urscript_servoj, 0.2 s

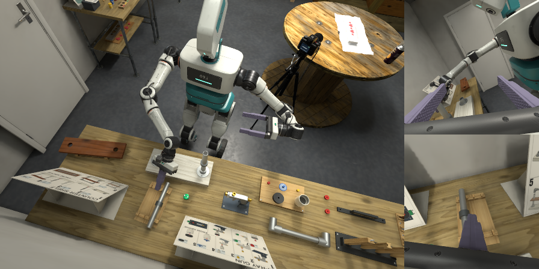R joints 85 2 -93 55 -135 62 83, 737 -10 117, 71 -2 -70, -21 -96 -19, 0. L joints -10 54 41 110 -34 91 -73, 317 286 334, 13 -99 -7, -94 -10 -32, 128. Torso joints 335. Base. Camera 942 266 1194, -48 -15 -87, -37 93 5
servoj([1.4758, 0.0352, -1.6209, 0.9639, -2.3491, 1.0777, 1.4556]) # right
rq_move(255) # right
servoj([-0.1728, 0.9473, 0.7194, 1.9282, -0.5869, 1.5825, -1.2813]) # left
rq_move(0) # left
set_torso([0.335])
set_base([0.000, 0.000, 0.0000])

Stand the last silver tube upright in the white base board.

servoj([1.4702, 0.0399, -1.6404, 0.9830, -2.3781, 1.0593, 1.4511]) # right
rq_move(175) # right
